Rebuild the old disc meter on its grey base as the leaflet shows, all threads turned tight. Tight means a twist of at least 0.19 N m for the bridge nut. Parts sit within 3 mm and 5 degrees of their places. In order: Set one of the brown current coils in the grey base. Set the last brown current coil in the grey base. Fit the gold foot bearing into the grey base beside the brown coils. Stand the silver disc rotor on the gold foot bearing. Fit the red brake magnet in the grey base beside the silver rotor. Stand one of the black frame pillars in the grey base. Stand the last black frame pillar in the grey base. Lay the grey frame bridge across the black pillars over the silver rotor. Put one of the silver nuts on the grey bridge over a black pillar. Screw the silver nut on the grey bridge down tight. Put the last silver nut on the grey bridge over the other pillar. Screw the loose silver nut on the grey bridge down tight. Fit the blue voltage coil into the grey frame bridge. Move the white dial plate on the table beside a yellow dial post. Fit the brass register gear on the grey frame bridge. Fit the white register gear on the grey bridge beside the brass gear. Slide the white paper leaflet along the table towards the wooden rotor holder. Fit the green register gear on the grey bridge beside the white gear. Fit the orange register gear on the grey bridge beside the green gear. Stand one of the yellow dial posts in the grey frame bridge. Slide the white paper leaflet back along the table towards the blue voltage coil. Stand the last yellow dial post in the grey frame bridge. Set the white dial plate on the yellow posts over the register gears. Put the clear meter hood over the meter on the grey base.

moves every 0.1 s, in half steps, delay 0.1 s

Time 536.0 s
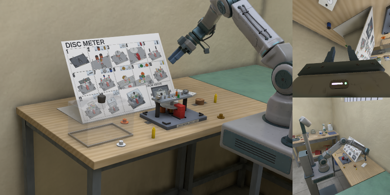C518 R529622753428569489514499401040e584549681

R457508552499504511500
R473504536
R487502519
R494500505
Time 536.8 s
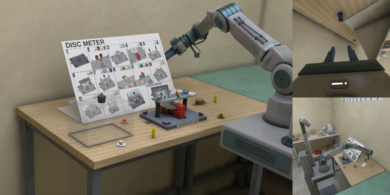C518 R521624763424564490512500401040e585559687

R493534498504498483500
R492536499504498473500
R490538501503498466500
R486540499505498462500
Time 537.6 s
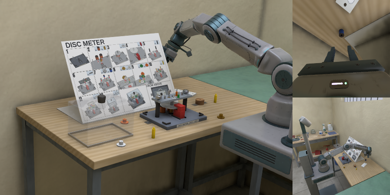C518 R519640762460591494515500401040e573572685

R501542494506496466500
R502540496505498472500
R502536499503498482500
R500528500
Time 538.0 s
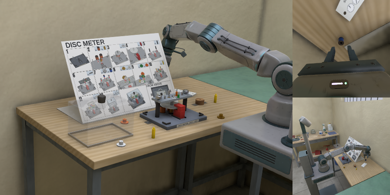C518 R519648761478598496517500402040e570581685

R501516502
hold
hold
hold
R501514502502500499500
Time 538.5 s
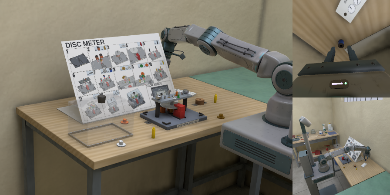C518 R519650761479598496518500402040e571583685

R501528502
R502536499
R502530499499500498500
R500518500
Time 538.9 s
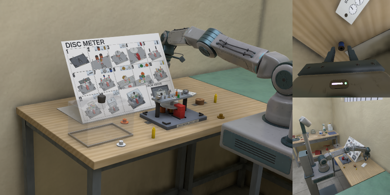C518 R519656761480598497518501402040e570586686

hold
hold
hold
R500500500500500500477
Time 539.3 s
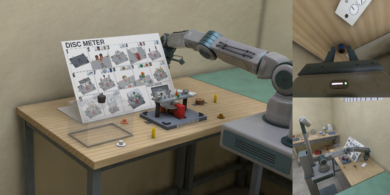C518 R519657761480598496518500402040e571587686

hold
hold
hold
R502492499
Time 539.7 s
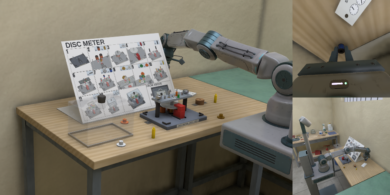C518 R519657761480598497518500402021e571587686

R502476499500500500496
R506452501501500502500
R517428504500500503500
R535416505498498504500e504438486
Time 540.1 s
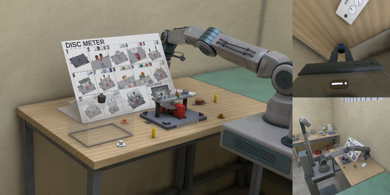C518 R520649761479598497518501402021e571580685

R559414503498494507500
R573422488498482510500
R576434466496466511500
R565448438495448509500
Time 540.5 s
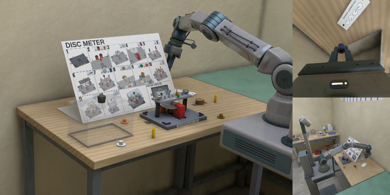C518 R534633759473596492530501405021e573562680

R552456412493434511500
R534460394492426509500
R519464382492422506500e498438447
R502472381496422501500
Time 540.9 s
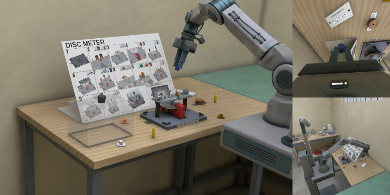C518 R542624739475594475571501430021e575546671

R489476381499424498500
R481478383500426497500
R475482386505428496500
R470486389509428498500
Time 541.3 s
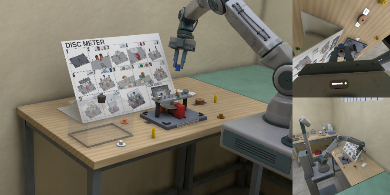C518 R539620715491594467597501475021e572536657

R466488390512428498500
R467490392513430500500
R467494392513432500500
R474500397510438502500e506466422
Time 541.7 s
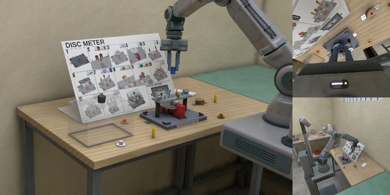C518 R532618693506597475597501525021e572527640

R480508402507446502500e509472433
R489524421504462502500
R496540446503478500500
R500546472501490502500
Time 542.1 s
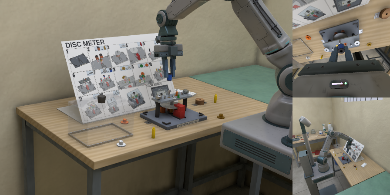C518 R529623676511598482586500552021e573523629

R501538489
R500524497
hold
hold
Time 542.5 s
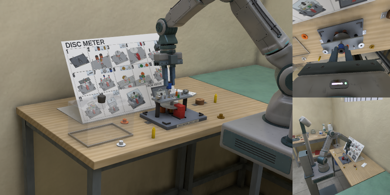C518 R529629675511598482585501553021e571524629

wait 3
R501502502
R503504500
R503506500
R502508499
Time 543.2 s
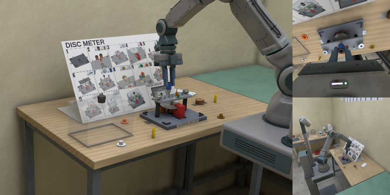C518 R530629675511598482585501553021e571524629

R500510500
R500512500
R500512500
R500512500
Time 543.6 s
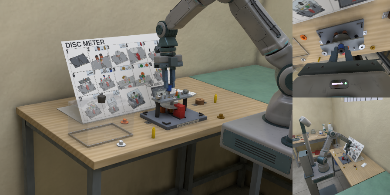C518 R530631675511598482585501553021e570525630

R500512500
R500512500
R500512500
R500510500
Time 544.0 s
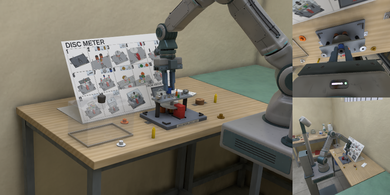C518 R530634674511598482585501553021e569526630

R501508502
hold
hold
R500502500
R500500500502500499510
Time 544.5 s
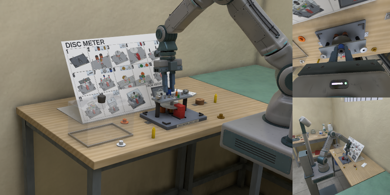C518 R530635674510598482585501553021e569526631

R500500500500500500507
R500498500500500500500
R503486500
R501470502502500499500
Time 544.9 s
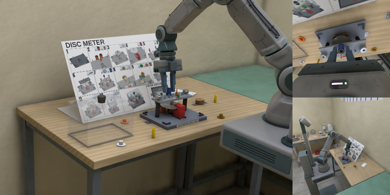C518 R530635675511598482585500553028e569526630

R501452504
R503442513500498500500
R510446536500496500500
R519462560503492500500e507500518
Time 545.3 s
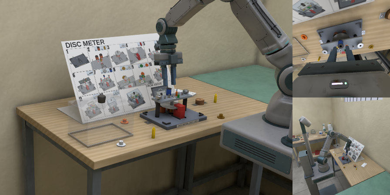C518 R530625676511598483584500554028e574523630

R525480586504488502500e500510531
R529494601505484503500e497516547
R533504611507482505500e496520555
R531512612507480505500
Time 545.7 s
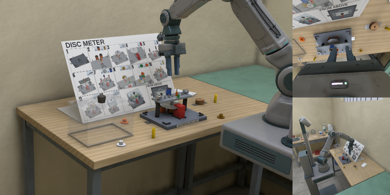C518 R535621694511598487579499561028e573525639

R530514608507480505500
R530516608505480506540
R531518609505482506500
R531520609507482505500
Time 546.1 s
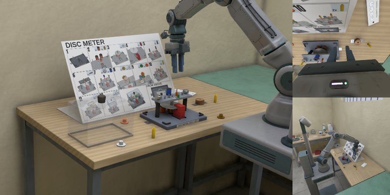C518 R542624717509599492569500572055e574532652

R532524607508480506500
R532530604506480508500
R531540599505482506500
R527556592505482506500
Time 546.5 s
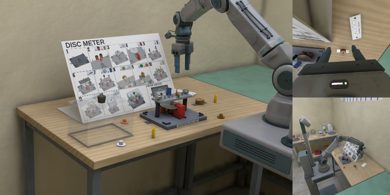C518 R548629739505600497559500581068e576540667

R520574574505482506500e505558559
R518586556505484506500e501556548
R510586534504490505500e500550537
R504578517503494503500e498540525
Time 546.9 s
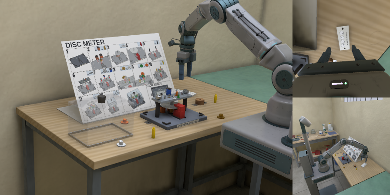C518 R552645753501600500549499587068e577552678

R502556506
R500536500
R500516497
R500506500
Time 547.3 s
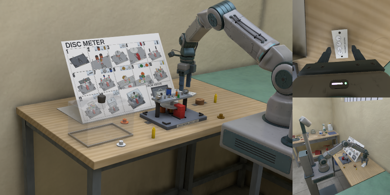C518 R553655754501600501548499588068e577556680

R500500500
hold
R500500500
R498510501498500501500
R498520501
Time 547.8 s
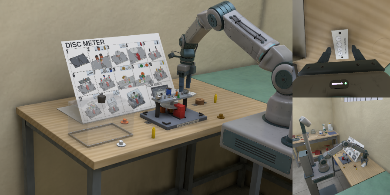C518 R552656755500600501548499588068e577557681

R498524501
R497518500
R497510500
hold
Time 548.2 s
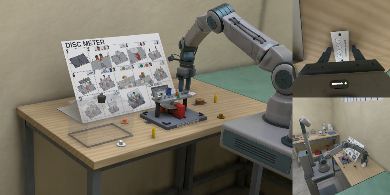C518 R552660755500600500548500588068e576559682

R500500500
hold
R500500500500500500476
R500500500
hold
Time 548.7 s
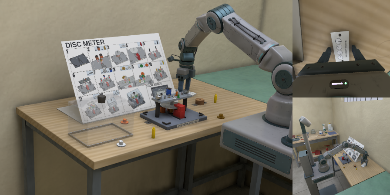C518 R552660755500600500548500588050e576559682

hold
R500498500
R500486500500500500494
R503472500
R513456494
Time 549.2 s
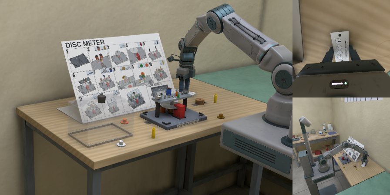C518 R552659755500600500548500588049e577558681

R528450490
R550454479
R572466471
R587478461
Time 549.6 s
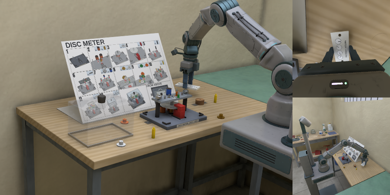C518 R559650752500600500548500588049e581547677

R595488457e535442476
R600494458e536450481
R601494462
R601496462
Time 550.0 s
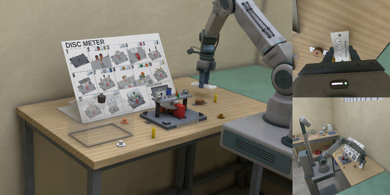C518 R579647743500600500548500588049e590535673

R597500463
R580512465
R560524468
R536540475
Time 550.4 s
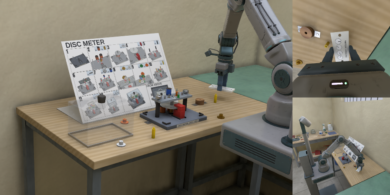C518 R597649736499600500548500588049e598530672

R520550483
R509544492
R503530497
R500514500
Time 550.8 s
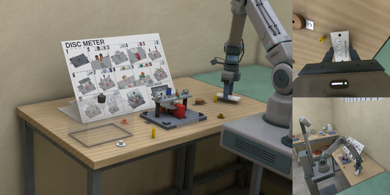C518 R601658733500600500547500588049e599533676

hold
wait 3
R500500500
R500502500
R500506500
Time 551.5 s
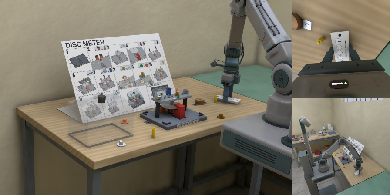C518 R601659733500600500547500588049e598533677

R498508501
R498510501
R499508498
R500508497
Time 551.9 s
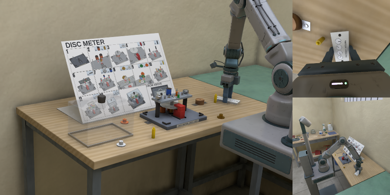C518 R601661734500600500548500588049e598534677

hold
R500500500
hold
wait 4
R500500497500500500510
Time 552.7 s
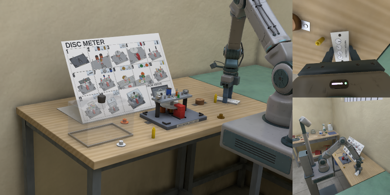C518 R601661734500600500548500588049e598534677

R500500497500500500507
hold
hold
R500494500
R500480500
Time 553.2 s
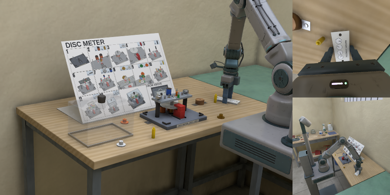C518 R601660733500600500548500588056e598534677

R499464496499502498500
R497450487500504497500
R492446468499506496500
R484452443496510495500
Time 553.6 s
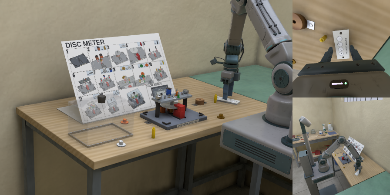C518 R600653731501600500549500587056e598528671

R479464421495516494500
R476476406495520491500
R474484397494520490500
R473490392491520489500
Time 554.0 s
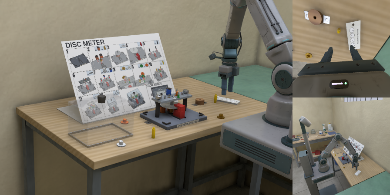C518 R596646715506600497559499581056e593521657

R473494392489522491475
R473496392491522492500e479482437
R473498395492520494500
R473506402492518494500
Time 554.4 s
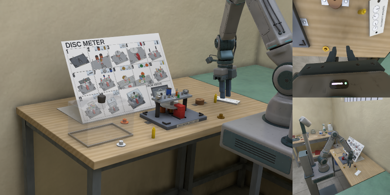C518 R590645692511599489570500571031e590517644

R479518419492514494500
R485532442495510494500
R493538467497506497500
R497534487
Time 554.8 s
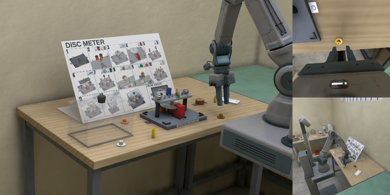C518 R586649677514598484577499564031e585518641

R500522497
R500510500
hold
R500500500
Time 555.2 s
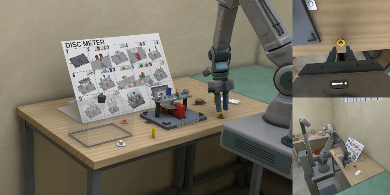C518 R586653676514598484577500564031e584519643

hold
R498506501
R498516504
R498524504500500503500
R498526504
